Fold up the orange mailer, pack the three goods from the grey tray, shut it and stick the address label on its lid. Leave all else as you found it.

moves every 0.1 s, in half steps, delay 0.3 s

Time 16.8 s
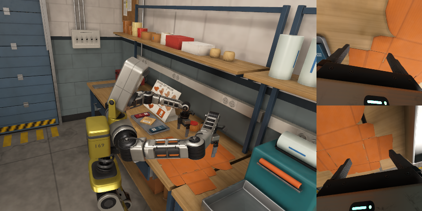C526 R583686499500600500539500408110e548638436 L559711588500600500538500408110e489649603

R547578475
R531576484
R516552491
R508524498
R502508499
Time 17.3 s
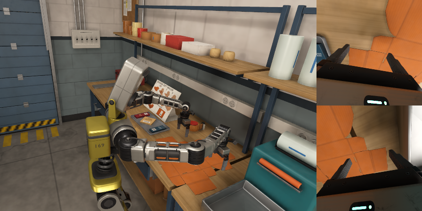C526 R598703490500600500538500408110e549646438 L559711588500600500538500408110e489649603

hold
hold
hold
hold
R501514502500500500460 L499516502500500500460
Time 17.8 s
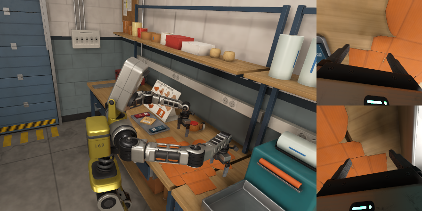C526 R600711489500600500539500408110e549650438 L559711588500600500538500408110e489649603

R499532504500500500460 L499532502500500500460
R499540504498500501460 L499540504500500500460
R499538504500500500460 L499538502500500500460
R499538502500500500460 L497538503500500500460
R499538502500500500463 L499538502499500498471
R501538504 L499538502
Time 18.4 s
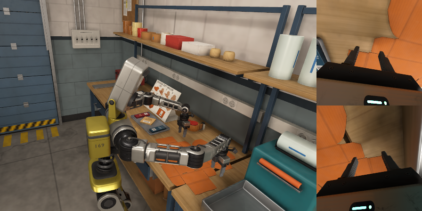C526 R600717490500600500538499408053e549654440 L559718588500600500538500408043e489653603

R501536502 L499536502
R501530502 L498530501
R500524500 L500522500
L500512500
R500504500 L500504500
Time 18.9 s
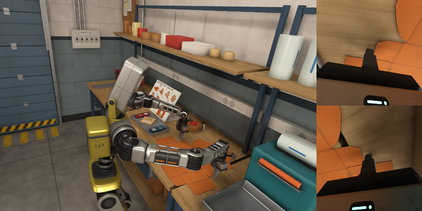C526 R600727491500600500539500408000e549658442 L559727589500600500538500408000e489657603

hold
hold
R500504500
R500506500
hold
hold
L500506500
L500508500
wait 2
R496504507 L503506495
R493504512 L505504488
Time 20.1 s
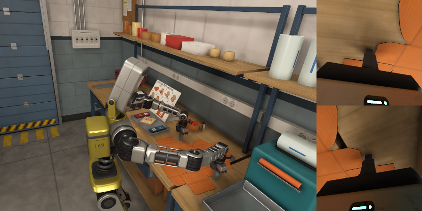C526 R600730491501600500538500408000e549659442 L559729589501600500538500408000e489658602

R493502519 L509502481
R493502519 L509502481
hold
R495502510 L503502495
R495496510 L503496495
R495488510 L503488495
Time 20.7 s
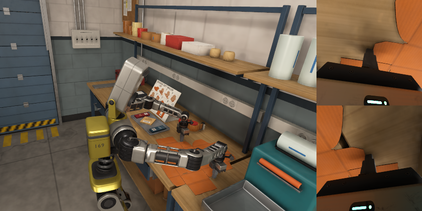C526 R599730493501600499538499408000e549659444 L560729586500600500539500408000e491659601

R497478509 L504478493
R497472511 L505472488498500499500
R494470514507498504500 L506470486493500496500
R491468519512498507500 L509468483488500495500
R489468526517500507500 L511466474483500493500
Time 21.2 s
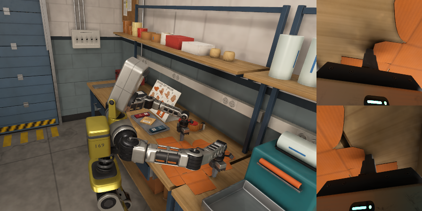C526 R599727493501600499538499408000e549657443 L560727587500600501539501408000e491657601

R485470534519500507500e503488495 L515468466481500491500
R482474543519498509500 L518474457479502492500e502492499
R479482553519498509500 L523480447479502492500
R475494562519498509500 L527492437483502493500
R477494555517500507500 L525494444486500494500
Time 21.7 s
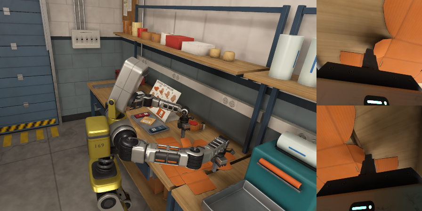C526 R597718497496599510538510408000e549654441 L561718583505599490539489409000e489654603

R477496553514500506500 L521496447483500493500
R477508549516500505500 L521506452483500493500
R481518546517500507500 L520516456483500493500
R482526543517500507500 L518524457483500493500
R485534538517500507500 L517534461485500492500
